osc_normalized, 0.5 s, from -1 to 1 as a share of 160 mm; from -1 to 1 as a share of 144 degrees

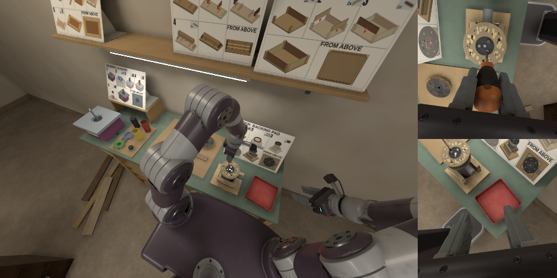R 325 -247 376, 33 47 -82, 81 -58 -1, 50. L 401 80 330, 1 0 -100, -100 10 -1, 33. Base. Camera 10 30 977, 55 25 -80, 42 -91 0

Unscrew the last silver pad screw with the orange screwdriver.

[0.000, 0.000, 0.000, 0.000, 0.000, 0.000, -0.07, 0.003, 0.008, 0.004, 0.002, 0.001, -0.407, 0.99, 0.000, 0.000, 0.000]
